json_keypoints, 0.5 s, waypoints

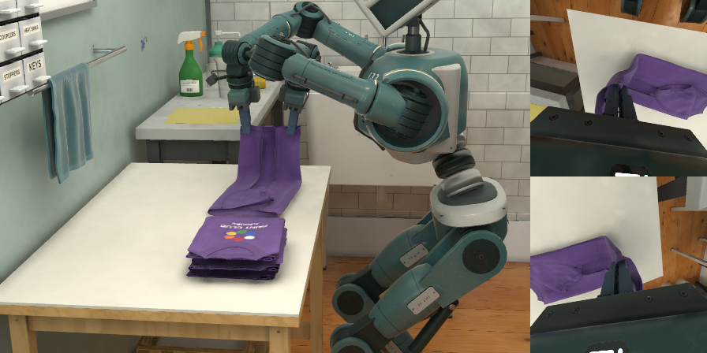R 452 -99 908, -7 -17 -98, -9 -98 18, 4. L 331 -87 909, 18 -19 -97, 10 98 -17, 4. Base. Camera 114 1965 1406, 13 -95 -29, -99 -13 -2
{"right": {"points": [460.6, -78.6, 1025.6, 452.9, -87.5, 905.6, 450.8, -110.8, 909.8]}, "left": {"points": [309.4, -64.3, 1024.7, 332.4, -74.9, 906.8, 330.1, -98.4, 910.8]}, "base": [0.0, 0.0, 0.000]}

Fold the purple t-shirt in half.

{"right": {"points": [460.6, -78.0, 1025.7, 453.0, -86.2, 905.5, 450.7, -111.3, 910.1]}, "left": {"points": [309.5, -63.6, 1024.5, 332.4, -76.4, 907.0, 330.4, -96.0, 910.5]}, "base": [4.2, 43.7, -0.001]}
